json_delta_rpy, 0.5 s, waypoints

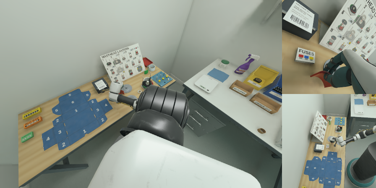R 400 -500 863, -5 -12 -99, 58 -81 7, 0, tips 15 41 124, 24 54 125, 6 55 125, -10 41 57, -21 41 52. Base. Head -69 54. Camera 17 -73 1553, 22 -55 -81, -93 -37 0

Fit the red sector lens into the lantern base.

{"arm": {"position": {"x": -31.1, "y": -75.5, "z": 32.7}, "rotation": {"roll": 0.1, "pitch": -0.4, "yaw": -3.4}, "thumb": {"thumb_x": 1.2, "thumb_y": 14.6, "thumb_z": -5.7}, "index": {"index_x": -1.8, "index_y": -7.2, "index_z": -2.8}, "middle": {"middle_x": 0.3, "middle_y": -5.8, "middle_z": -2.7}, "ring": {"ring_x": -0.3, "ring_y": 0.2, "ring_z": -0.2}, "little": {"little_x": 0.4, "little_y": 0.1, "little_z": -0.2}}, "head": {"pan": 0.1, "tilt": 0.0}}
